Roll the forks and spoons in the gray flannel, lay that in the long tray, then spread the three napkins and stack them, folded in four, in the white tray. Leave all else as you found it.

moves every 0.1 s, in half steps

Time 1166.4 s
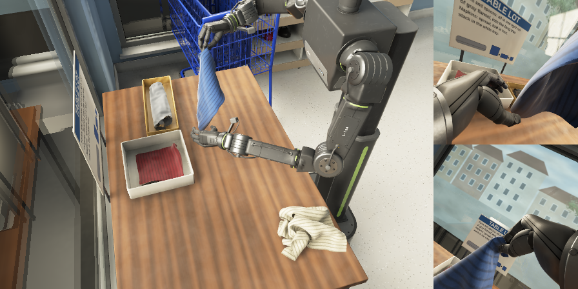C546 R485664520450572453431433472000t511532605i516541605m504539606r489538602l477540592e536674618 L481736496475541588597507525058t512496604i518425605m503425605r489425602l477423591e586719441

L494512528
L495512526
L496510524e486498513
L494510523e483496508
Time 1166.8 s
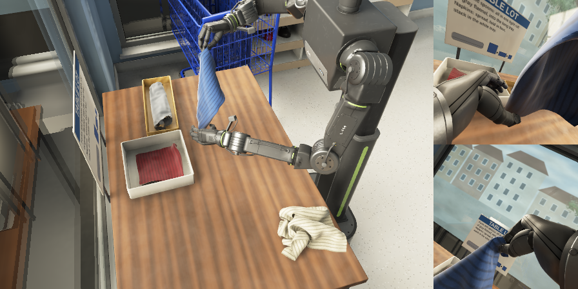C546 R485664520449572453431433472000t511532605i516541605m504539606r489538602l477540592e536674618 L480738500474541588597507525058t512496604i518425605m503425605r489425602l477423591e584719444

L494510523e482496505
L496510522e486498506
L497506518
L499502510
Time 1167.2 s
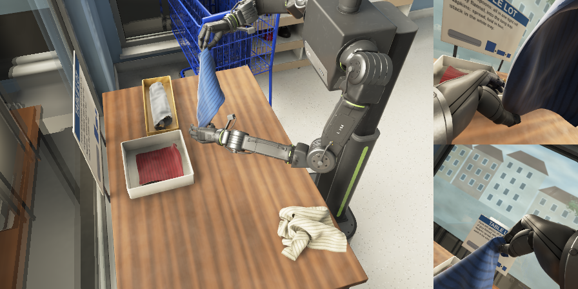C546 R485664520450572453431433472000t511532605i516541605m504539606r489538602l477540592e536674618 L478740504474541588597507525058t512496604i518425605m503425605r489425602l477423591e582719445

hold
hold
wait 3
Lt500495500i500505500m500505500r500504500l500507501
hold
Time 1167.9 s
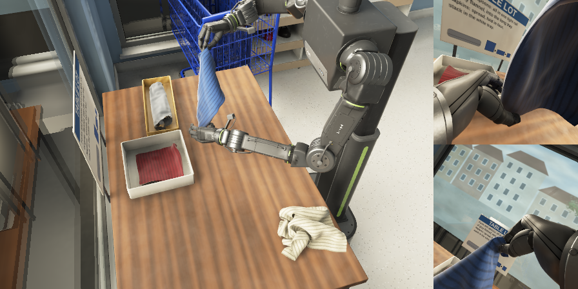C546 R485664520450572453431433472000t511532605i516541605m504539606r489538602l477540592e536674618 L478740505474541588597507525053t513494604i518428605m503428605r489427602l477427592e582719446

Lt500495500i500505500m500505500r500504500l500506500
Lt500496500i500505500m500505500r500505500l500504500
Lt500496500i500505500m500505500r500505500l500504500
Lt500496500i500505500m500505500r500505500l500505500
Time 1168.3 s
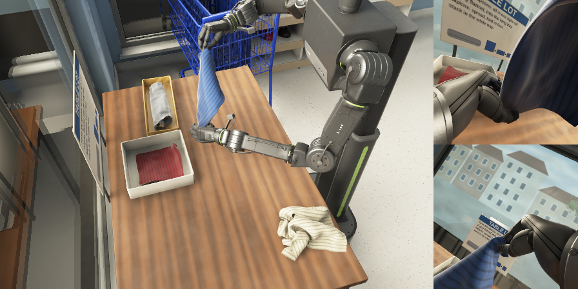C546 R485664520450572453431433472000t511532605i516541605m504539606r489538602l477540592e536674618 L478740505474541588597507525042t513489604i518434605m503434605r489432603l477433592e582719446

Lt500496500i500505500m500505500r500505500l500504500
Lt500496500i500505500m500505500r500505500l500505500
Lt500496500i500505500m500505500r500506500l500505500
Lt500496500i500505500m500505500r500506500l500505500
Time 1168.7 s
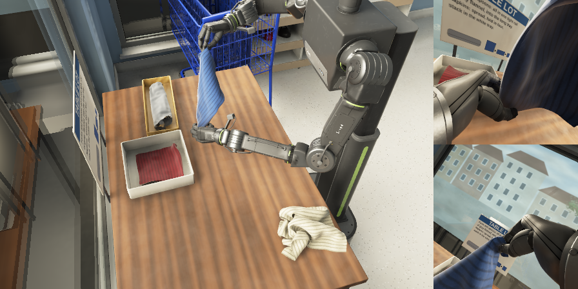C546 R485664520450572453431433472000t511532605i516541605m504539606r489538602l477540592e536674618 L478740505474541588597507525031t513484605i518440605m503440605r489439603l476440592e582719446

Lt500496500i500505500m500505500r500506500l500505500
Lt500496500i500505500m500505500r500506500l500505500
Lt500495500i500505500m500505500r500506500l500505500
Lt500495500i500506500m500505500r500506500l501506500
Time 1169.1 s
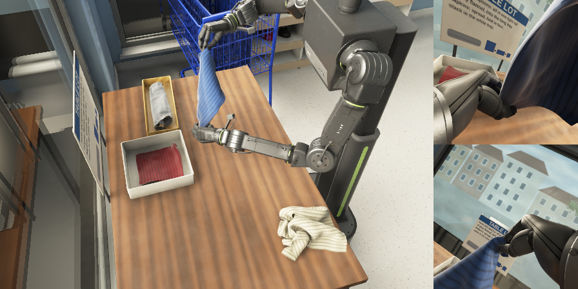C546 R485664520450572453431433472000t511532605i516541605m504539606r489538602l477540592e536674618 L478740505474541588597507525020t513479605i518446605m503446605r489446603l476446592e582719446

Lt500495500i500506500m500505500r500506500l501506500
Lt500495500i500506500m500505500r500506500l500506500
Lt500495500i500506500m500505500r500506499l500505500
Lt500495500i500506500m500505500r500506499l500505500
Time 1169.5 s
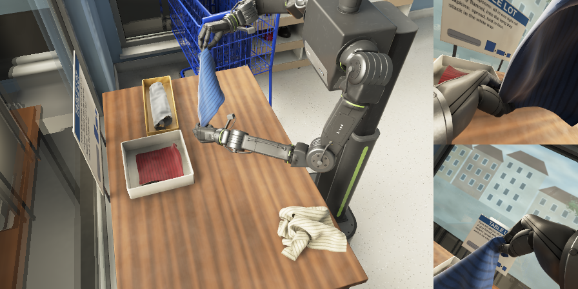C546 R485664520450572453431433472000t511532605i516541605m504539606r489538602l477540592e536674618 L478740505474541588597507525008t513473605i518453606m503452605r489454602l477453592e582719446

Lt500495500i500506499m500505500r500506500l500506500
Lt500495500i500507499m500505500r500505500l500506500
Lt500494500m500505500r500505500l500505500
Lt500494500i500504499m500505500
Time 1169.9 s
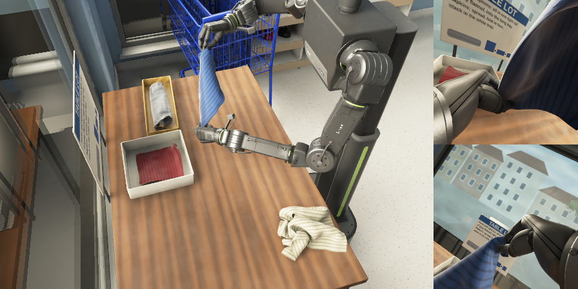C546 R485664520450572453431433472000t511532605i516541605m504539606r489538602l477540592e536674618 L478740505474541588597507525000t513470605i518458605m503458606r489460602l476459592e582719446

Lt500493500m500505500
Lt500491499
Lt500488496i499506498m501504498
Lt501480493i498510496m501506497
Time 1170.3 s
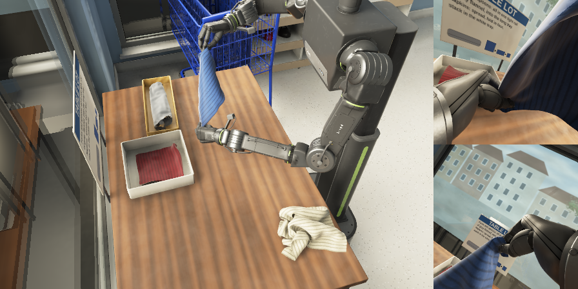C546 R485664520450572453431433472000t511532605i516541605m504539606r489538602l477540592e536674618 L478740505474541588597507525000t513469606i519457606m503460606r489461602l476460592e582719446

Lt502475490i498513494m501507496
hold
hold
hold
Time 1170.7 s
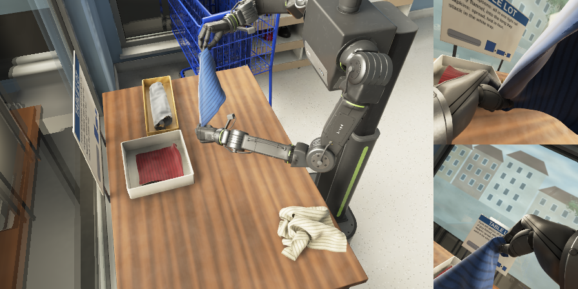C546 R485664520450572453431433472000t511532605i516541605m504539606r489538602l477540592e536674618 L478740505474541588597507525000t512468606i514457606m503460606r489461602l476460592e582719446

hold
R502502501 L505496491498500499500
R501506502501498498500 L508492479494500500500
R500514508 L515486461489500503500
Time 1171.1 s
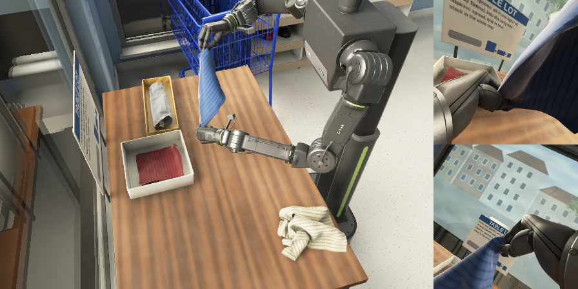C546 R485664521450573453431434472000t511532605i516541605m504539606r489538602l477540592e536674618 L479739503474543587597508525000t512468606i514457606m503460606r489461602l476460592e582719445

R499520510500498494500 L519478447486500505500
R498524514500498494500 L523476438484500506500
R496526513500498492500 L524474436484500506500
R496526513500496494500 L524474434484500506500
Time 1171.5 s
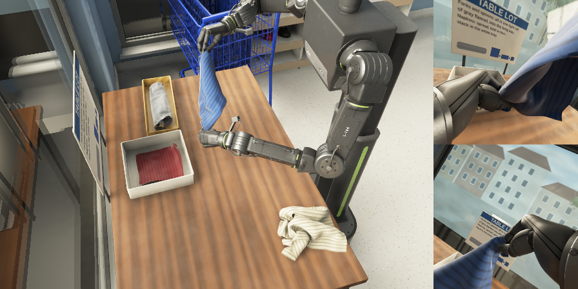C546 R485668523453574452429436471000t511532605i516541605m504539606r489538602l477540592e539673621 L482736493473549583596513524000t512468606i514457606m503460606r489461602l476460592e587718440

R496528513500496492500 L524474434484500506500
R496528515500496492500e517484519 L524474434482500505500
R496528515500498492500e514482516 L524474436482502505500
R496528513498498491500e515488514 L523472438482500505500
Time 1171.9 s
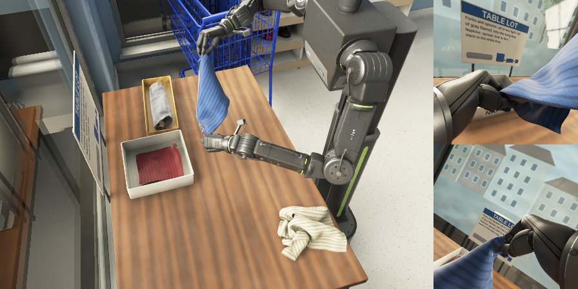C546 R484673526458576451426440469000t511532605i516541605m504539606r489538602l477540592e542671624 L485732482471557577596518522000t512468606i514457606m503460606r489461602l476460592e591717432

R496530513498498491500 L522468442482500505500
R497536512497496489500 L520460450481498507500
R495540511495496486500 L518454457481498509500
R495544511496496484500 L516448465478498511500
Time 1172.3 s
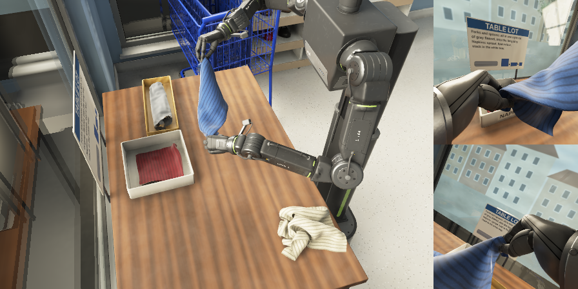C546 R483680527464578448423444469000t511532605i516541605m504540606r489538602l477540592e545670626 L488726473468564570595525521000t512468606i514457605m503460606r489461602l476460592e595714426

R495544511494498484500 L515444469478498511500
R497546512494498484500 L515442469478498513500
R497546512494496484500 L515442467478496513500
R497546510494496484500 L515442467478496513500
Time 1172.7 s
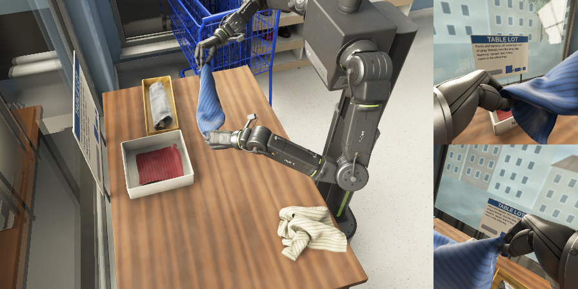C546 R482688529473579445419450469000t511532605i516541605m504540606r489538602l477540592e547670627 L490716467462570561592534519000t512468606i514457605m503460606r489461602l476460592e597713422

R495546509494496484500 L517444469478496511500
R495546509494498484500 L517444469478498511500
R495546509495496482500 L517444469478498511500
R497546510494496484500 L514444471478498511500
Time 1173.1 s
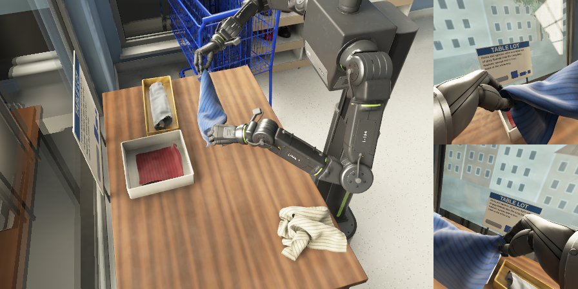C546 R481696531482579442415458469000t511532605i516541605m504540606r489538602l477540592e548670628 L492707462457575551590541516000t512468606i514457605m503460606r489461602l476460592e598711419

R498546508494496484500 L513444475478496511500
R500546500494498484500 L511444484480496511500
R503544490492500483500 L507444496482496512500
R503544482492500483500 L504444507485496510500
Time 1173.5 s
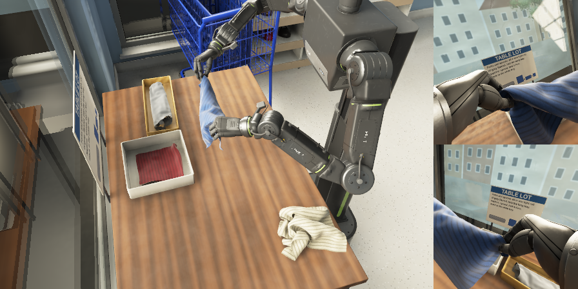C546 R481703530490578438411465470000t511532605i516541605m504540606r489538602l477540592e548671627 L494698459451577541586549512000t512468606i514457605m503460606r489461602l476460592e598709416

R506546477490500483500 L503446513487494511500
R507546473490500483500 L502446517487494511500
R507544473490502483500 L501446519487494511500
R507544473490502483500 L501446519487496511500
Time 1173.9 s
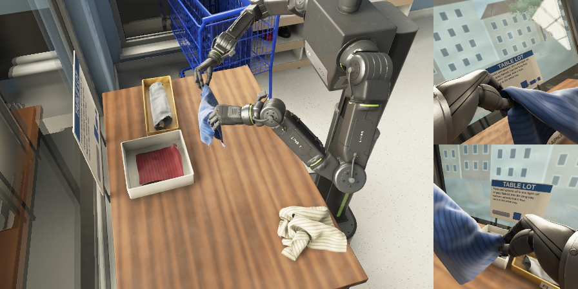C546 R482711526498575433408472472000t511532605i516542605m504540606r489538602l477540592e546677624 L493689462445577533583555511000t512468606i514457605m503460606r489461602l476460592e593710418

R507544475492500485500 L501444519487496511500
R507546475492500485500 L502446517487496511500
R507546473490500485500 L503446519487496511500
R507546473490502483500 L502446517487496511500
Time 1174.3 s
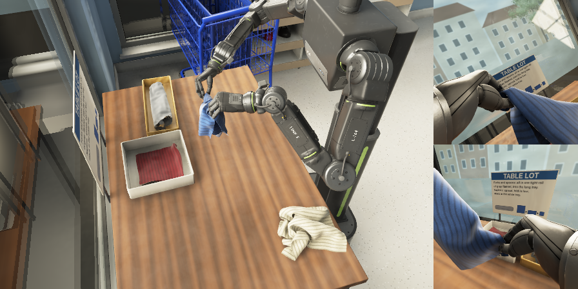C546 R483719521504571429406479473000t511532605i516542605m504540606r489538602l477540592e545682620 L493680465440576525579560509000t512468606i514457605m503460606r489461602l476460592e586710420

R507544473490502483500 L501446519487496511500
R507544473490500483500 L502446517489494509500
R507542475492500485500 L502448517489494509500
R506536479493500488500 L502456515490496508500
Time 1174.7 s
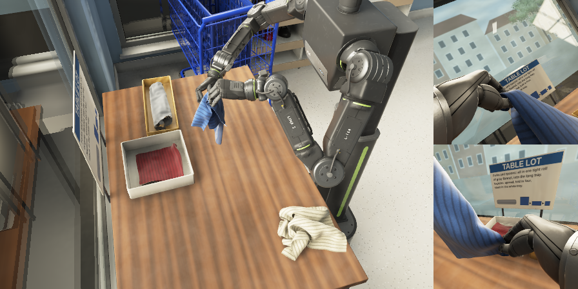C546 R484726517511566425404487475000t511533605i516542605m504540606r489538602l477540592e543686616 L493672467435574518576565507000t512468606i514457605m503460606r489461602l476460592e578708423

R504526485494500490500 L503468511492498506500
R505516491 L502480507
hold
L504496501499500502500
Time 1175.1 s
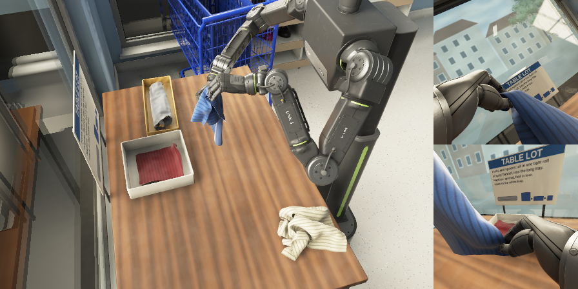C546 R484729515513564424404490475000t511533605i516542605m504540606r489538602l477540592e542687615 L492669468433573516574567506000t512468606i514457605m503460606r489461602l476460592e574707424

L504498499
hold
hold
hold
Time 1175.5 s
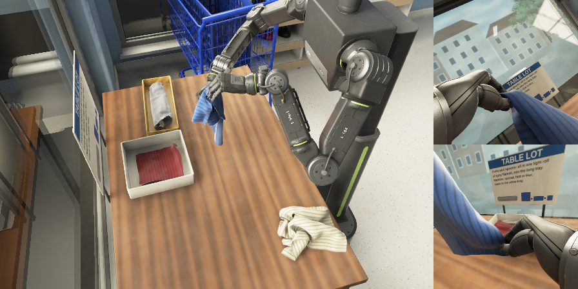C546 R484729515513564424404490475000t511533605i516542605m504540606r489538602l477540592e542687615 L493668468433573516574567506000t512468606i514457605m503460606r489461602l476460592e574707424

hold
R501498498
hold
hold
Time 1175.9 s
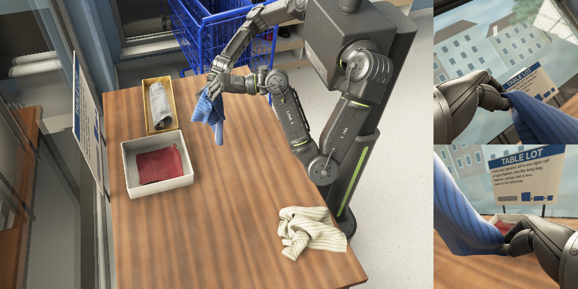C546 R484729515513564424404490475000t511533605i516542605m504540606r489538602l477540592e542687614 L493669468433573516574567506000t512468606i514457605m503460606r489461602l476460592e574707424

R502498499
hold
hold
R502504492496500499500
R500512484495500496500
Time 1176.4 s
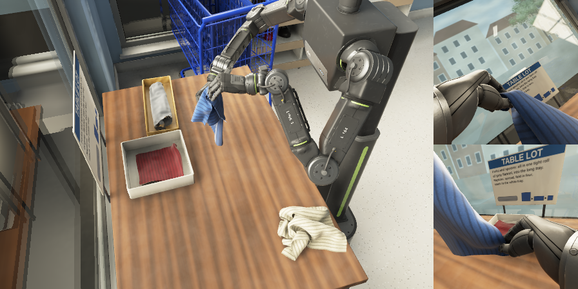C546 R484729515513563424404490475000t511533605i516542605m504540606r489538602l477540592e542688614 L493668468433573516574567506000t512468606i514457605m503460606r489461602l476460592e574707424

R499520473491500495500
R499526465489500493500
R499528460488500492500
R499530460488500492500
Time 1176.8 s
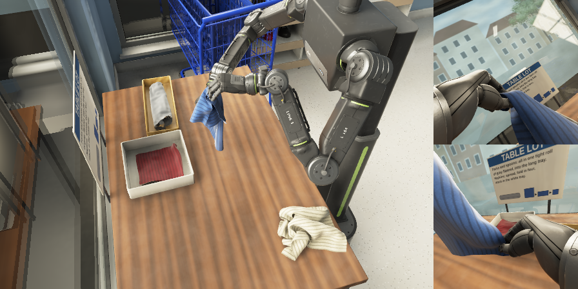C546 R483734509516558420403492475000t511533605i516542605m504540606r489538602l477540592e540690610 L493669468433573516574567506000t512468606i514457605m503460606r489461602l476460592e574707424

R499526465489500495500
R500522471491500495500
R500514484
R500506492
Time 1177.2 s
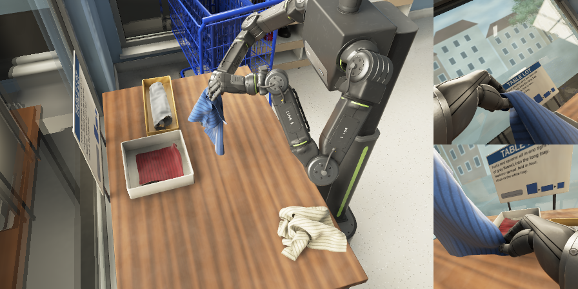C546 R483737504517553417403493475000t511533605i516542605m504540606r489538602l477540592e537692605 L493669468433573516574567506000t512468606i514457605m503460606r489461602l476460592e574707424

hold
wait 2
Rt504517493i500490496m500496497r500502500l499502500
Rt502501498i502505501m499510500r499510501l497512502
Rt502481500i502525502m499529502r497531502l499524502
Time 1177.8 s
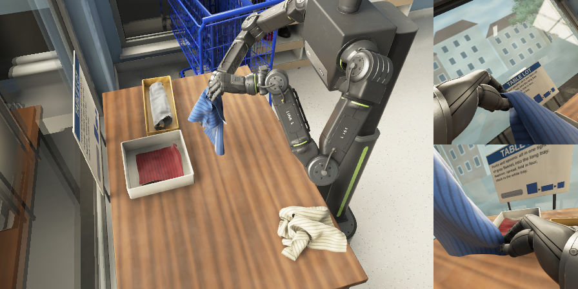C546 R483737504517553417403493475000t511532605i517542605m503542606r489541603l475543593e537692605 L493669468433573516574567506000t512468606i514457605m503460606r489461602l476460592e574707424

Rt502473500i500528501m500531500r499530501l500529500
Rt501474500i500526499r501520499l503522498
Rt500486499i499515497m501510497r502508498l502513498
Rr501505498l502506498
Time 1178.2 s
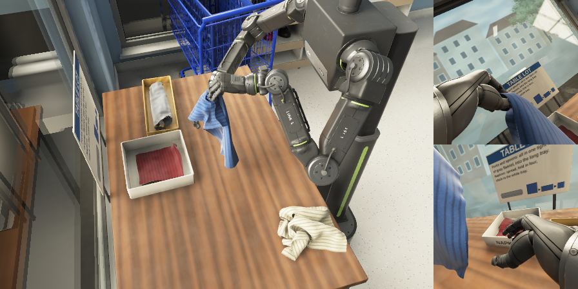C546 R483737504517553417403493475052t513506605i518571606m503572606r489570603l476573592e537692605 L493669468433573516574567506000t512468606i514457605m503460606r489461602l476460592e574707424

Ri500503499
hold
hold
Rl499503499
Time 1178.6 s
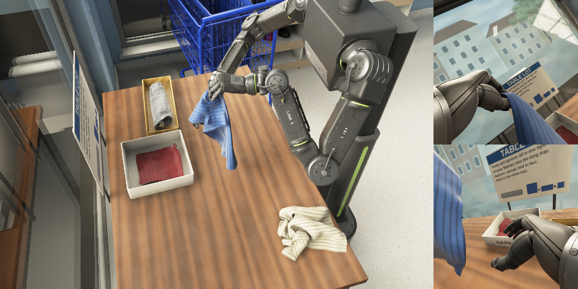C546 R483737504517553417403493475056t513505604i518574605m503573605r489574602l478573592e537692605 L493669468433573516574567506000t512468606i514457605m503460606r489461602l476460592e574707424

hold
hold
hold
R503498503
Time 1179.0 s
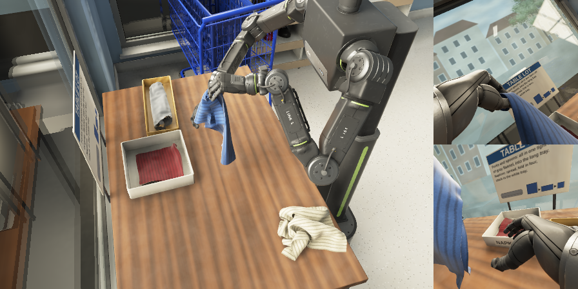C546 R483737504517553417403493475056t513505604i518574605m503573605r489574602l478573592e537692605 L493669468433573516574567506000t512468606i514457605m503460606r489461602l476460592e574707424

R503496511498498499500
R506494522496498499500
R506492533
R508492539496500499500
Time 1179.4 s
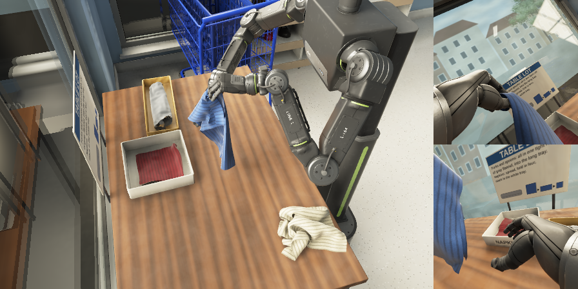C546 R483737507518552416403493475056t513505604i518574605m503573605r489574602l477573592e535688607 L493669468433573516574567506000t512468606i514457605m503460606r489461602l476460592e574707424

R509492544496500499500
R508490546494500498500
R508490546
R508490546496500499500
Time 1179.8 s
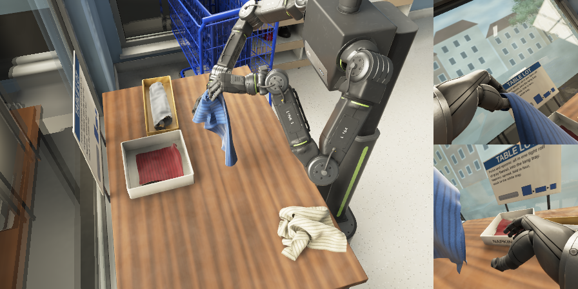C546 R484735515518550415403493475056t513505604i518574605m503573605r489574602l477573592e534681612 L493668468433573516574567506000t512468606i514457605m503460606r489461602l476460592e574707424

R509490544496498499500
R509490542496498499500
R508490538496498499500
R506494531
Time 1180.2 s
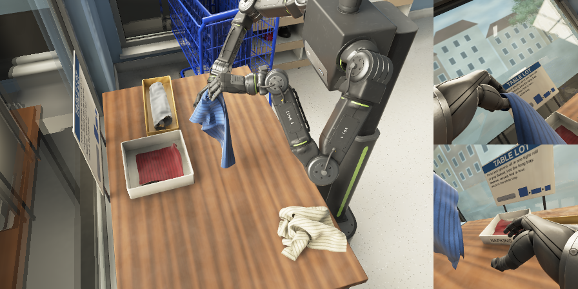C546 R485734522519548414403493475056t513505604i518574605m503573605r489574602l477573592e534675616 L493669468433573516574567506000t512468606i514457605m503460606r489461602l476460592e574707424

R505496518498500499500
R504498507
hold
hold
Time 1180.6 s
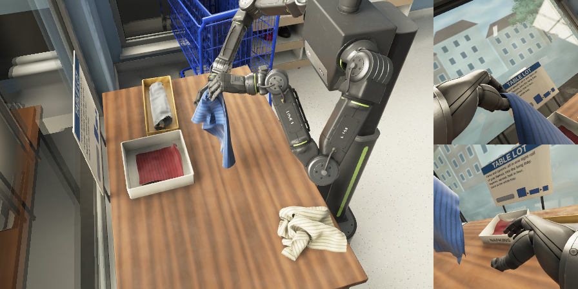C546 R486734524519547414403493475056t513505604i518574605m503573605r489574602l477573592e534673617 L493669468433573516574567506000t512468606i514457605m503460606r489461602l476460592e574707424

hold
hold
hold
hold
